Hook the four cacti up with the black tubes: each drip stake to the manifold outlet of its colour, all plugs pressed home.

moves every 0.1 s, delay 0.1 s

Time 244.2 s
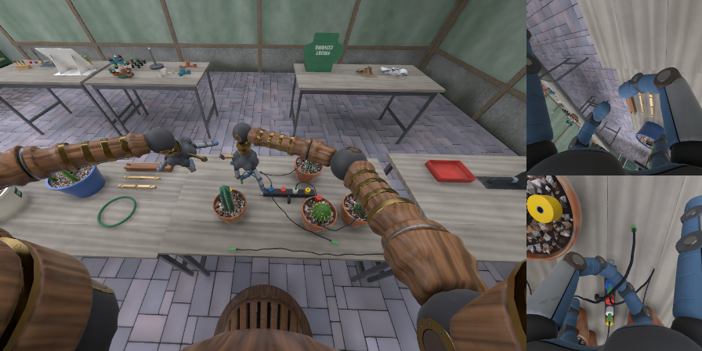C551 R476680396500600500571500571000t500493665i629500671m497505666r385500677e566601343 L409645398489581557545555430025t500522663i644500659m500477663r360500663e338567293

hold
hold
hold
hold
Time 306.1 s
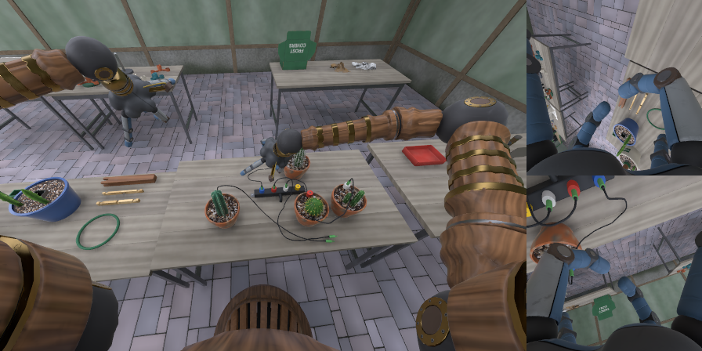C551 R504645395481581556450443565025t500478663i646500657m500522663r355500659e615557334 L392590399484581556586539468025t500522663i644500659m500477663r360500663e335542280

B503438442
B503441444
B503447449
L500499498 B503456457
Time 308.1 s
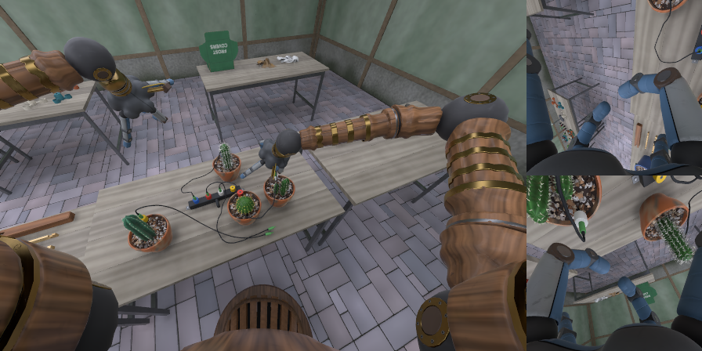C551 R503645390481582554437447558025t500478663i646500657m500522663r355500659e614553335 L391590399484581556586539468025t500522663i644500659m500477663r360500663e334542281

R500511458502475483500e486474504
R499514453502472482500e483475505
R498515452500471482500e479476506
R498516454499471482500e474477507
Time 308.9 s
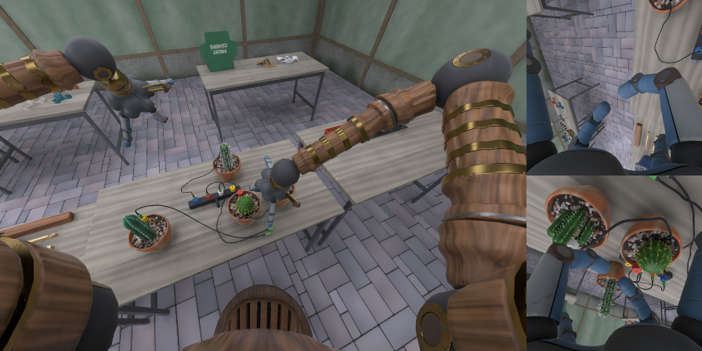C551 R502659354485591538403493478025t500478663i646500657m500522663r355500659e597536340 L391590399483581556586539469025t500522663i644500659m500477663r360500663e334542281

R501514470497468485500e485503506
R501514472496467485500e487506506
R501514474496467486500e488507506
R501515476496467488500e486502506
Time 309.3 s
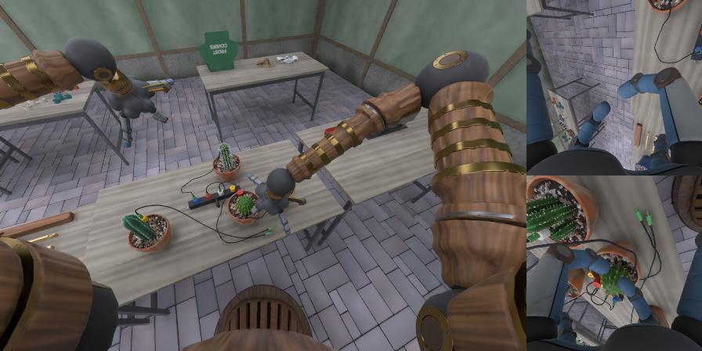C551 R502665342490596528426511434025t500478663i646500657m500522663r355500659e591538342 L391590399483581556586540469025t500522663i644500659m500477663r360500663e334542281

R502516478495467489500e489507505
R502516481495467490500e489505505
R503518483495467491500e485502505
R503519485495466492500e490510505
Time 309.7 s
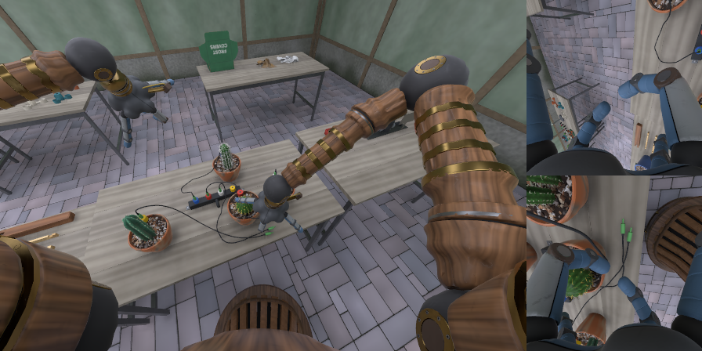C551 R502673333494598516469514406025t500478663i646500657m500522663r355500659e585540345 L391590399483581556586540469025t500522663i644500659m500477663r360500663e334543281

R502521487495466493500e490514505
R501523490495467494500e484513505
R501527493495468495500e492521506
R501531495495469496500e494527506
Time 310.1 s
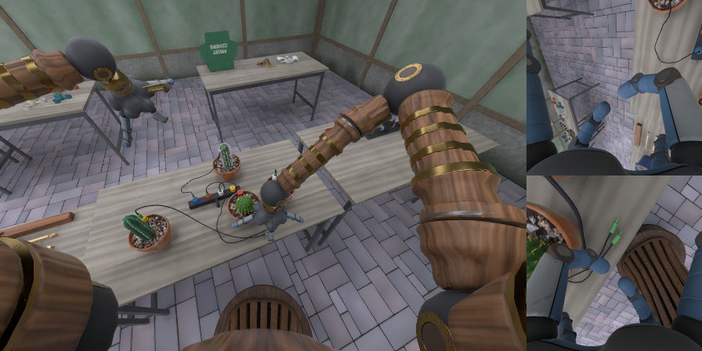C551 R503684329498600506521507402025t500478663i646500657m500522663r355500659e581547347 L391590399483581556586539468025t500522663i644500659m500477663r360500663e335542281

R502535496495473497500e498538504
R501535497496480498500e499538503
R501525498498489499500
R501513499500496500500
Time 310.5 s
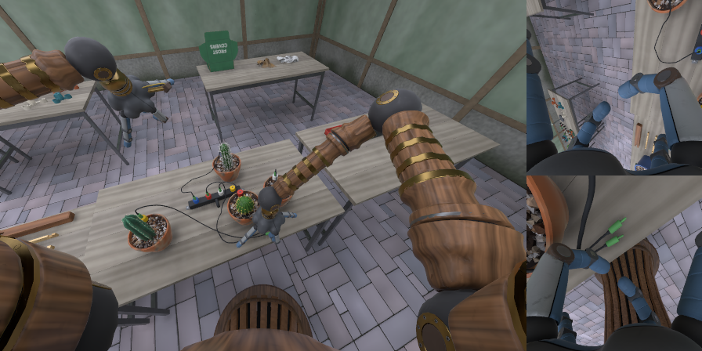C551 R503698327501600500550500413025t500478663i646500657m500522663r355500659e579560348 L391590399483581556586540468025t500522663i644500659m500477663r360500663e334542281

R501505498
R501501498
hold
hold
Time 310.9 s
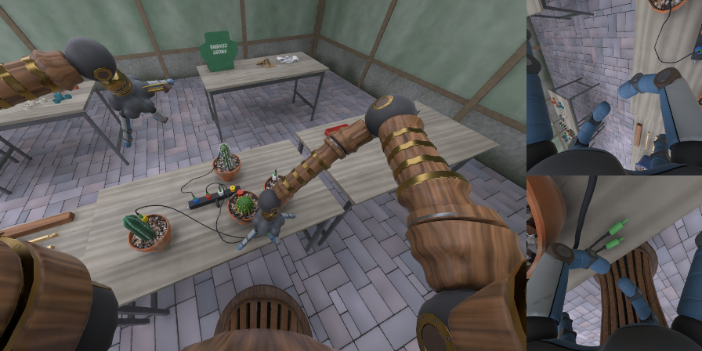C551 R503700327500600500550500414025t500478663i646500657m500522663r355500659e579562349 L391590399483581556586539469025t500522663i644500659m500477663r360500663e334542281

hold
hold
R500499500
hold
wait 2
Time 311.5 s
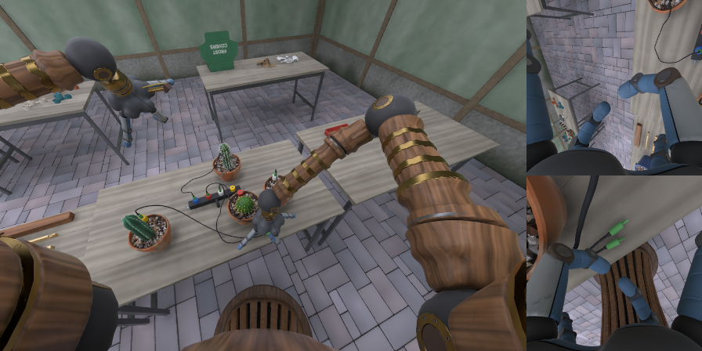C551 R503699327500600500550500413025t500478663i646500657m500522663r355500659e579562349 L391590399483581556586539468025t500522663i644500659m500477663r360500663e334542281

R501503499500501500500t500505500m500495500e504507500
R501507500500502500500e509519498
R500514502500505501500t500505500m500495499e512530496
R500521504500507501500t500505500m500494499e509528497
R500524506500507500500t500501500m500498499r499500499e502525498
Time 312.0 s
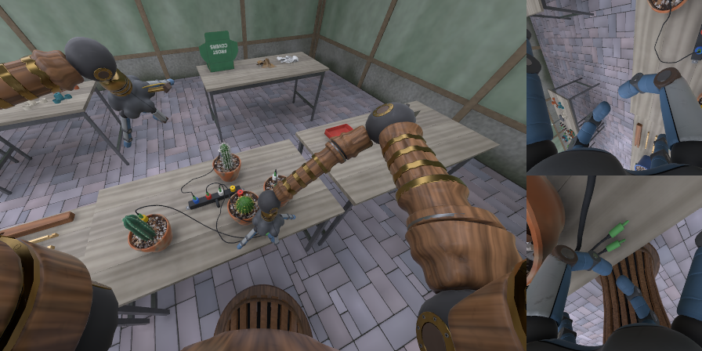C551 R503705328500600500545500411015t500483663i646500657m500518663r355500659e583572347 L391590399483581556586539469025t500522663i644500659m500477663r360500663e334543281

R500524508500507500500t500502498i496500504m500495497r501500501e499523498
R500520507501506500500t500501500i500501500m500499500r499500498e498516499
R500515504t500502499i498500502m500497499r499500499e498513499
R500509501500501501500t500503499i495500504m500496498r503500503e498508499
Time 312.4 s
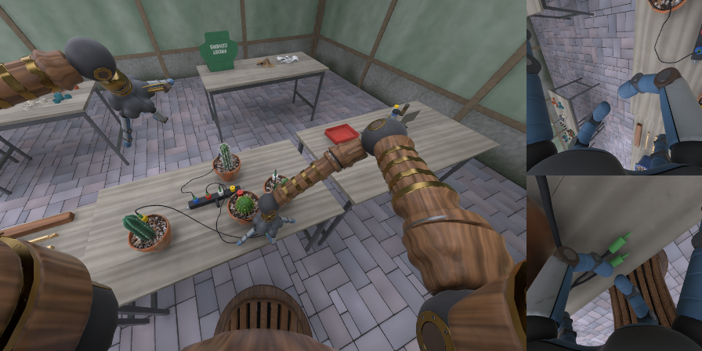C551 R502714332500600500537500407008t500485662i644500659m500514661r357500660e583579347 L391590399483581556586539468025t500522663i644500659m500477663r360500663e334542281

R501504500t500500501i502500498m500501501r496500497e500504499
R501501499t500501500i502500498m500499500r497500497
Rt500500501i505500496m500502502r496500496
R501500499t500501500i501500499m500499500r498500498
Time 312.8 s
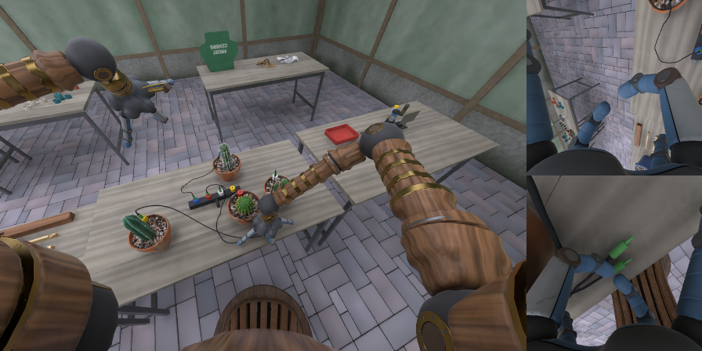C551 R502716332499600500537500407006t500487662i644500659m500512661r357500660e583581346 L391590399483581556586539469025t500522663i644500659m500477663r360500663e334543281

Rt500500501i501500499m500501501r495500496
R501500499
R501502499i504500497m500501501r496500496
R501505499r499500499
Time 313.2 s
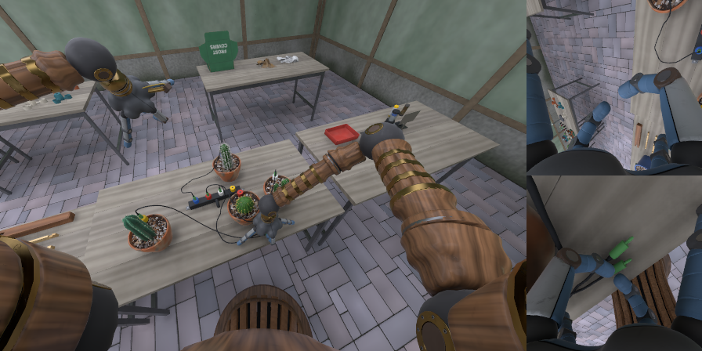C551 R502716332499600500537500407006t500487663i643500660m500513662r354500658e583581346 L391590399483581556586539468025t500522663i644500659m500477663r360500663e334543281

R501505499i502500498
R501504499
R501503498500501500500
R502501497500502500500m500499500
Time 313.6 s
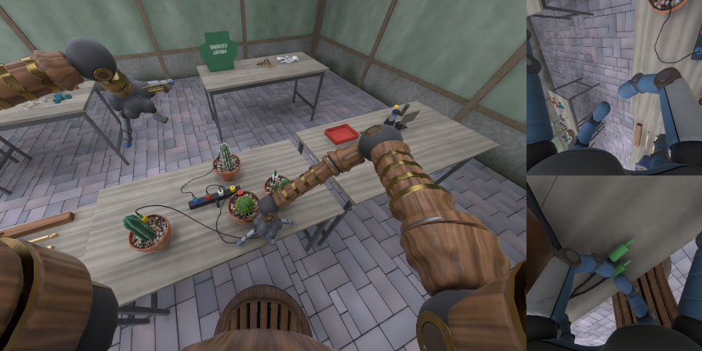C551 R502718332499600500536500407007t500487663i646500657m500514663r354500657e583583346 L391590399483581556586539468025t500522663i644500659m500477663r360500663e334543281

R503500495500503500500
R504500493500504500500
R504500492500504500500
R504500492500504500500
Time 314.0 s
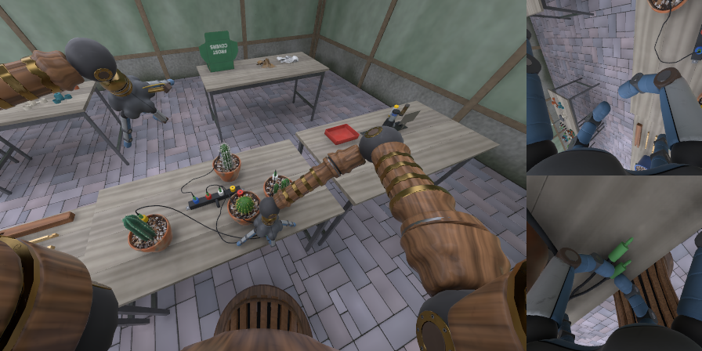C551 R503718330499600500532500405007t500486663i646500657m500514663r354500657e584584346 L391590399483581556586539468025t500522663i644500659m500477663r360500663e334543281

R503500492500504500500
R502500494500503500500
R502500496
Rm500498499
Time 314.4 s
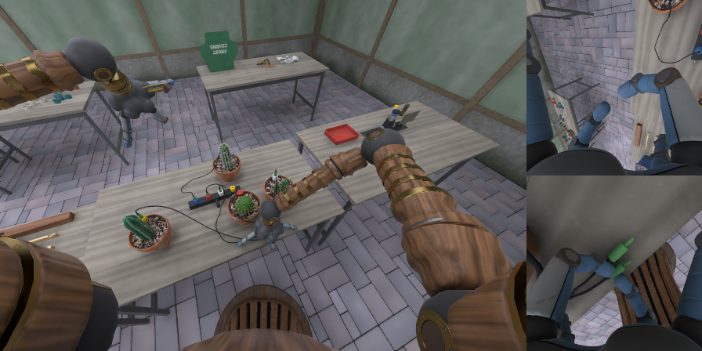C551 R504718328499600500527500404007t500486663i646500657m500514663r354500657e586585345 L391590399483581556586539468025t500522663i644500659m500477663r360500663e334543281

hold
hold
hold
Rt500495499m500505499
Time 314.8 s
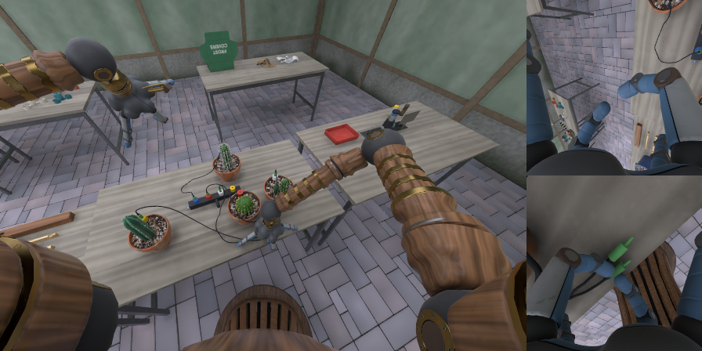C551 R504718328499600500527500404007t500486663i646500657m500513663r354500657e586585345 L391590399483581556586539468025t500522663i644500659m500477663r360500663e334543281

R501501499t500488499m500512499
Rt500480499m500519499
Rt500478499m500517501
Rt500482499m500510501
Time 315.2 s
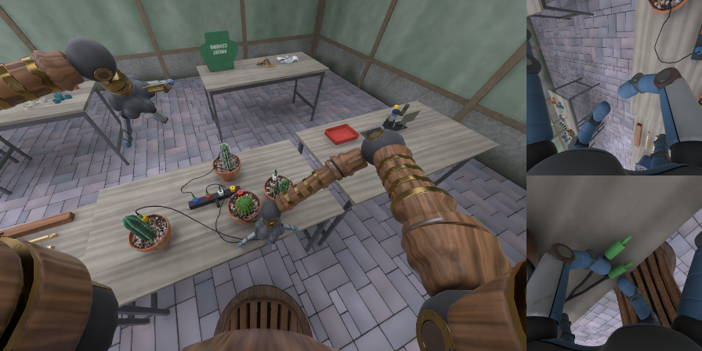C551 R504719328499600500527500404035t500471662i646500657m500526662r354500657e586585345 L391590399483581556586539468025t500522663i644500659m500477663r360500663e334543281

Rt500489499
Rt500495500
R501499500t500503501
R502499501t500508502
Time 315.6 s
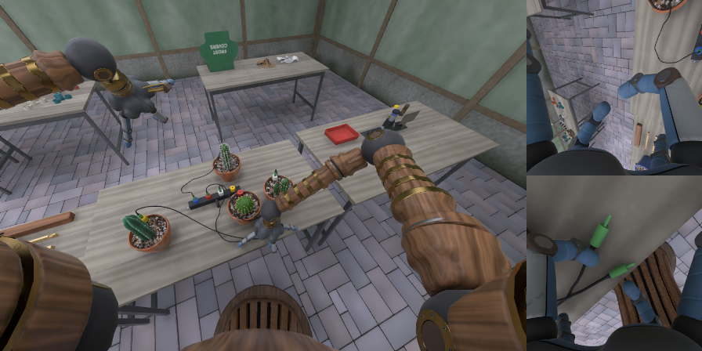C551 R504719328499600500527500404056t500457661i646500657m500533663r354500657e586585345 L391590399483581556586539468025t500522663i644500659m500477663r360500663e334543281

R504500501t500509501
R505500502t500507501
R506500503
R506500503
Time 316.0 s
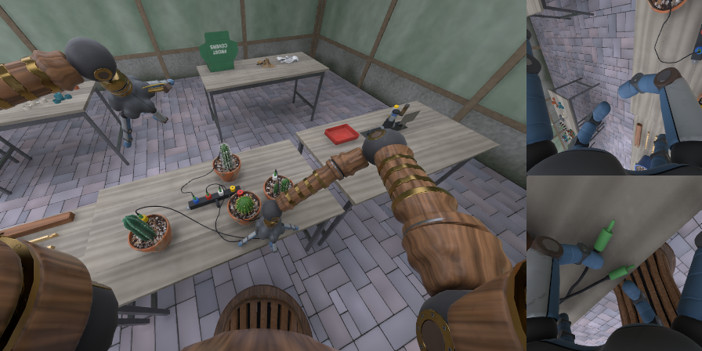C551 R505719329499600500527500404046t500467663i646500657m500533663r354500657e587584345 L391590399483581556586539468025t500522663i644500659m500477663r360500663e334543281

R506499503t500501501
R506499503t500500501
R506500503e508504497
R506500503t500499500e510509495
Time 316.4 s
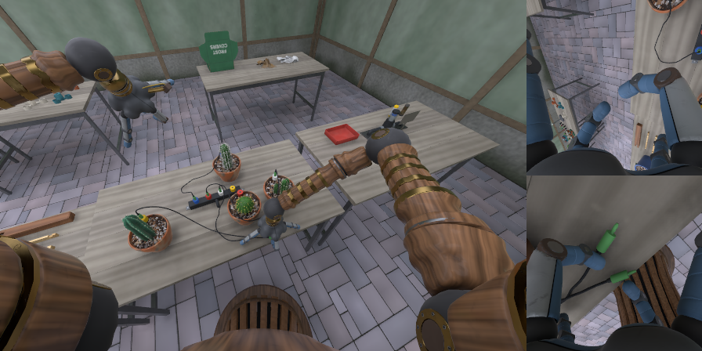C551 R508719331499600500527500404044t500469663i646500657m500533663r354500657e590584344 L391590399483581556586539468025t500522663i644500659m500477663r360500663e334543281

R505500503t500498500e510509495
R505500502e507507496
R503500501t500498500e503504498
hold
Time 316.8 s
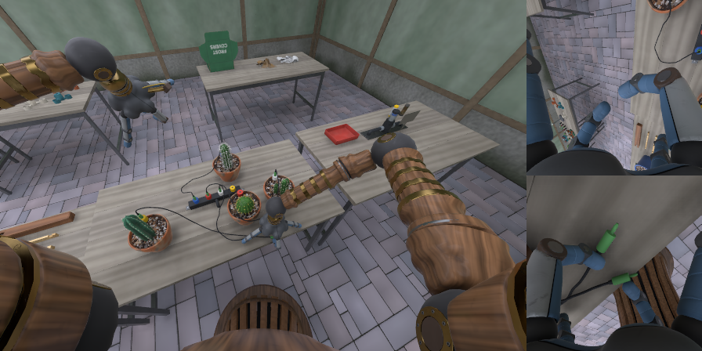C551 R509718332499600500527500404046t500467663i646500657m500533663r354500657e593587342 L391590399483581556586539468025t500522663i644500659m500477663r360500663e334543281

R501500500
hold
Rt500499501
hold
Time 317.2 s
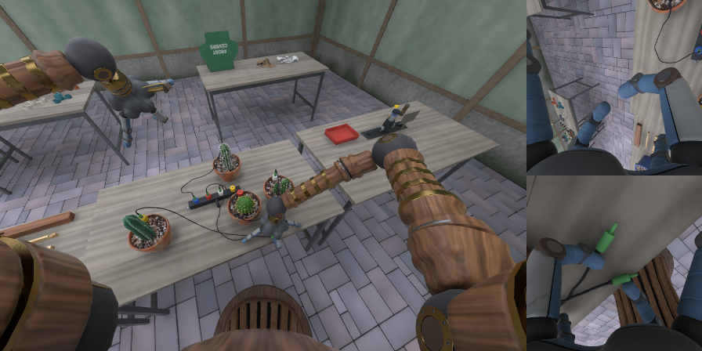C551 R509718332499600500527500404046t500467662i646500657m500533663r354500657e594587342 L391590399483581556586539468025t500522663i644500659m500477663r360500663e334543281

R501499499500501500500t500504501m500495500
R501497499t500510500m500489500
R501496497500504500500t500510500m500488500
R502497495500509500500t500506500m500495500
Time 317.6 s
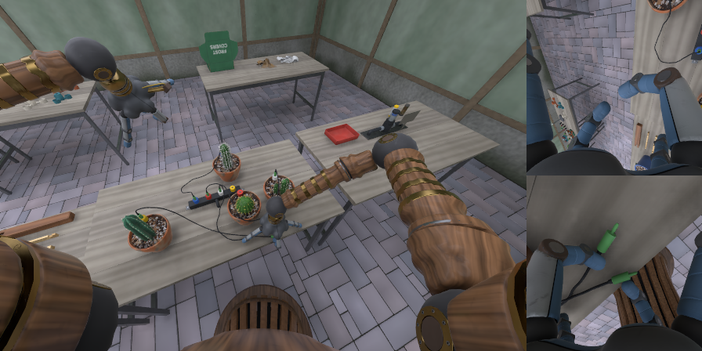C551 R509718332500600500526500403034t500473663i646500657m500527663r354500657e594587342 L391590399483581556586539468025t500522663i644500659m500477663r360500663e334542281

R503500493500513500500t500501500
R504501492500516500500t500503499i498500502m500497498r502500502
R504502492500517500500t500502500i499500500m500498500r500499500
R503503494500514500500t500502499i499500501m500497499r501500501
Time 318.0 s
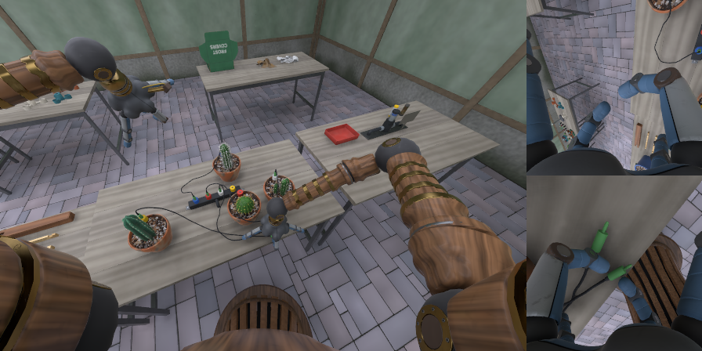C551 R511718330500600500505500400024t500478663i645500658m500522662r354500658e598591339 L391590399483581556586539468025t500522663i644500659m500477663r360500663e334542281

R502504495500510500500t500503498i496500503m500495497r503500503
R503505497t500500501i502500499m500500501r499500499
R502505499499502500500m500501501
Rt500496504
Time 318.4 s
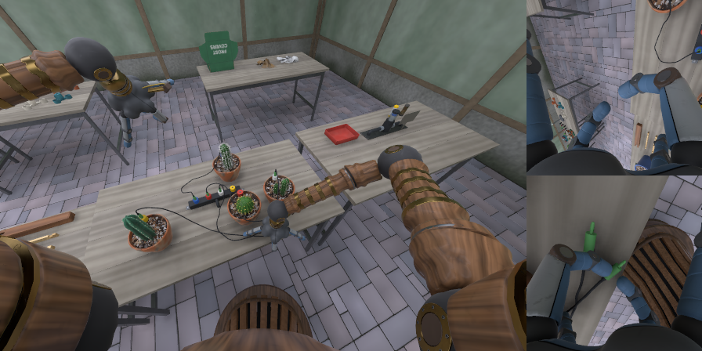C551 R511719328500600501492501400017t500482660i644500659m500519662r356500659e600594338 L391590399484581556586539468025t500522663i644500659m500477663r360500663e334543281

Rt500495504
Rt500494504
Rt500494504
R502503500t500488504m500505500
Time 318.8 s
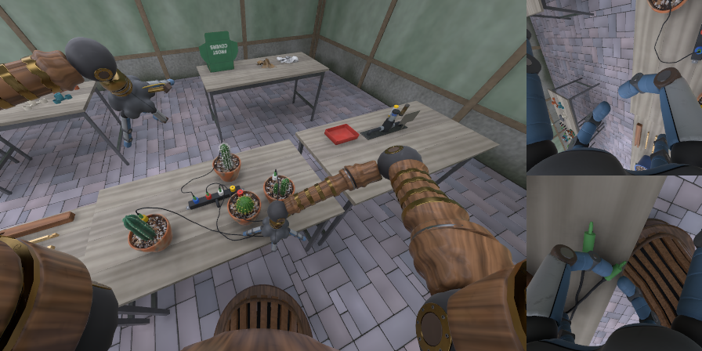C551 R511719328500600501492501400019t500482661i646500657m500521663r354500658e600594338 L391590399483581556586539469025t500522663i644500659m500477663r360500663e334543282

R502502500t500480505m500511501
R502501500t500479503m500512500
R501499500499501500500t500486500
R501499501500503500500t500492500m500504500
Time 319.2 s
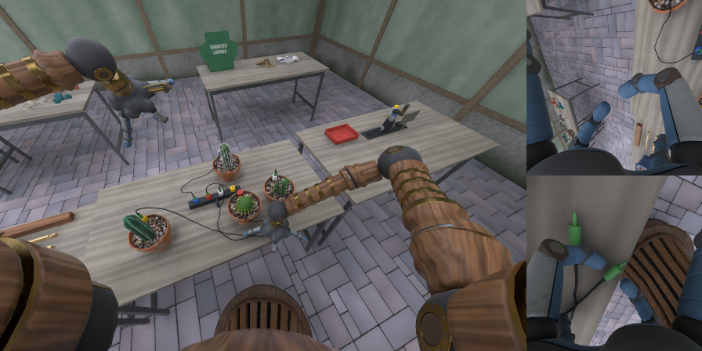C551 R511719328500600500491500400048t500462665i646500657m500531663r354500658e600594338 L391590399483581556586539468025t500522663i644500659m500477663r360500663e334542281

R501500502500504500500t500498499
R501500503500505500500t500505499
R501500503500505500500t500507498
R501499503500505500500t500507499
